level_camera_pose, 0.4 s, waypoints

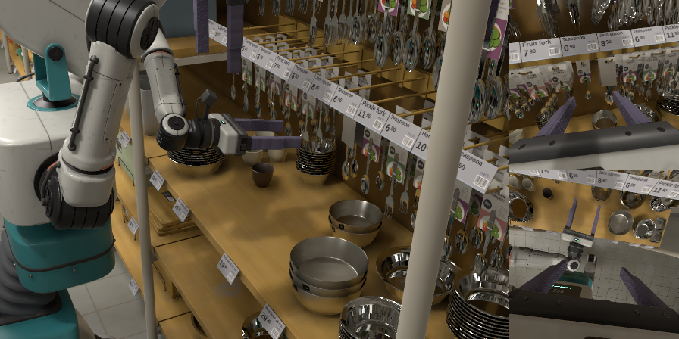R -62 309 1076, 0 100 0, 46 0 -89, 128. L 82 525 1219, 93 14 34, 35 -2 -94, 90. Camera 829, 1 45 89, 100 -2 0
R484577519500600500546500411128 L520631555593514534535498406090

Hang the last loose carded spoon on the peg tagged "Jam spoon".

done
